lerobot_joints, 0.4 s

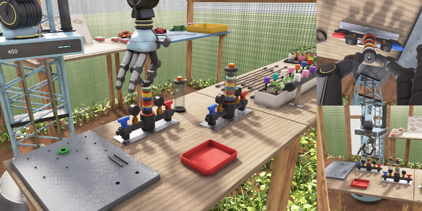R joints -44 35 -13 107 11 39 89, 586 354 182, 0 0 -100, 43 -90 0, 21, tips 0 -23 175, 30 106 171, 0 21 177, -30 104 172. Torso joints 520. Camera 1447 -19 459, -83 41 -37, 45 89 -2
{"j1.pos": -43.8, "j2.pos": 34.5, "j3.pos": -12.6, "j4.pos": 107.5, "j5.pos": 11.0, "j6.pos": 39.4, "j7.pos": 89.5, "grip.pos": 14, "thumb_x.pos": 0.0, "thumb_y.pos": -23.3, "thumb_z.pos": 175.1, "index_x.pos": 30.3, "index_y.pos": 105.9, "index_z.pos": 171.3, "middle_x.pos": 0.0, "middle_y.pos": 21.1, "middle_z.pos": 177.1, "ring_x.pos": -30.3, "ring_y.pos": 104.4, "ring_z.pos": 172.1, "t1.pos": 520.2}

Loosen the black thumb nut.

{"j1.pos": -34.7, "j2.pos": 33.8, "j3.pos": -1.0, "j4.pos": 107.7, "j5.pos": 1.0, "j6.pos": 38.7, "j7.pos": 52.5, "grip.pos": 4, "thumb_x.pos": 0.0, "thumb_y.pos": -9.1, "thumb_z.pos": 169.6, "index_x.pos": 30.3, "index_y.pos": 101.9, "index_z.pos": 173.3, "middle_x.pos": 0.0, "middle_y.pos": 0.9, "middle_z.pos": 169.1, "ring_x.pos": -30.3, "ring_y.pos": 97.1, "ring_z.pos": 175.3, "t1.pos": 520.3}
